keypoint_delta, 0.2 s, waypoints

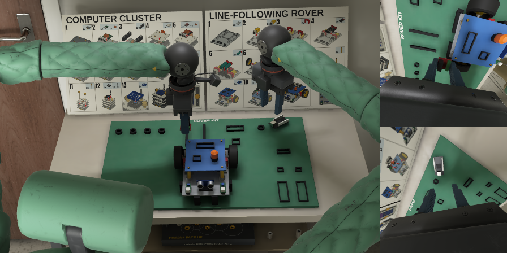R 178 1085 1397, 0 100 -1, 67 0 -74, 42. L -61 1078 1318, 0 100 0, -5 0 -100, 29. Camera 1190, -3 64 77, 100 4 0

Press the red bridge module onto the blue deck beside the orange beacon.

R526530528506500507493501497 L518492438499500529497500472
